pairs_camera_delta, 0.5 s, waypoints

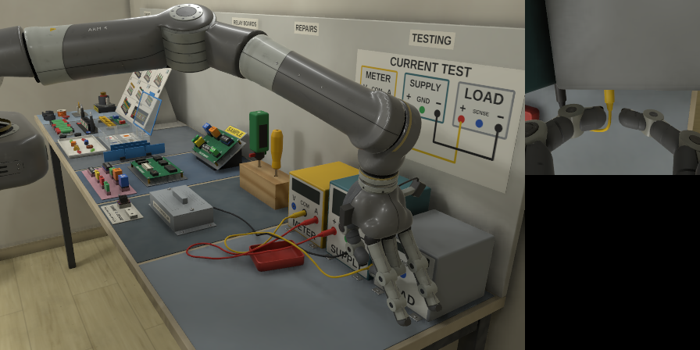R 187 164 836, 4 85 52, 44 46 -77, 13, tips 0 -19 158, 30 125 156, 0 17 160, -30 125 157. Base. Camera 509, 0 -94 -35

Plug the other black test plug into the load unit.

position x=-121 y=-90 z=+57 rotation rx=+10.3 ry=-14.1 rz=-23.4 grip=+1 thumb thumb_x=+0 thumb_y=+0 thumb_z=+0 index index_x=+0 index_y=-1 index_z=+1 middle middle_x=+0 middle_y=+1 middle_z=+0 ring ring_x=+0 ring_y=+0 ring_z=+0 | base forward=+0 left=+0 turn_left=+0.0
